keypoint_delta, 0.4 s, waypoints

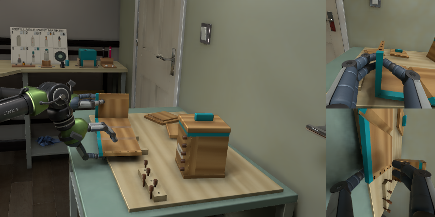R -151 435 1020, 78 51 36, 48 -86 18, 51, tips 0 -35 145, 12 33 146, -12 33 146. L -227 383 1360, 96 0 30, 30 0 -96, 5, tips 0 11 142, 12 -12 145, -12 -11 145. Base. Camera 1296, 2 28 96, 100 -6 0

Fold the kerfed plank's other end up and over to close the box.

R500459489510477523501479504t500501500i500500500m500500500 L503496494498500506501502495t500482491i500517492m500516493 B500500500
